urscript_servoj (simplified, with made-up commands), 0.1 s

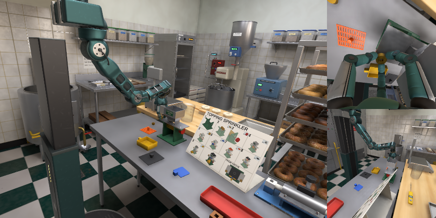R joints 0 35 71 32 -100 103, 574 35 148, 0 -14 -99, -10 -98 14, 24, tips 0 -20 150, 17 10 150, -19 11 152. Torso joints 832. Base. Camera -288 -886 634, 65 69 -32, 74 -67 6
servoj([0.0041, 0.6097, 1.2462, 0.5614, -1.7453, 1.7939])
rq_move(213)
set_thumb([0.000, -0.020, 0.150])
set_index([0.017, 0.010, 0.150])
set_middle([-0.019, 0.011, 0.152])
set_torso([0.832])
set_base([0.000, 0.000, 0.0000])

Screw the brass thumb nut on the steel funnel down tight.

servoj([0.0051, 0.6130, 1.2331, 0.5698, -1.7778, 1.7227])
rq_move(218)
set_thumb([0.000, -0.018, 0.149])
set_index([0.016, 0.009, 0.150])
set_middle([-0.018, 0.010, 0.151])
set_base([0.000, 0.000, 0.0002])
